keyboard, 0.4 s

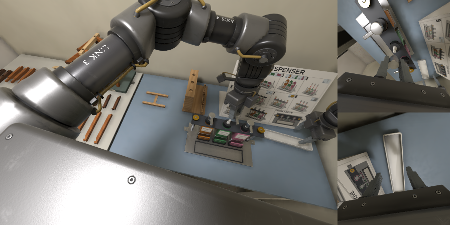R 620 604 250, 0 100 0, -23 0 -97, 63. L 258 458 276, 11 98 -18, 84 0 54, 25. Base. Camera 677, 0 85 53, 100 0 0

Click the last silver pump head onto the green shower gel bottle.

R> d14 f18 s12 e3 L> d2 f1 s1 x25
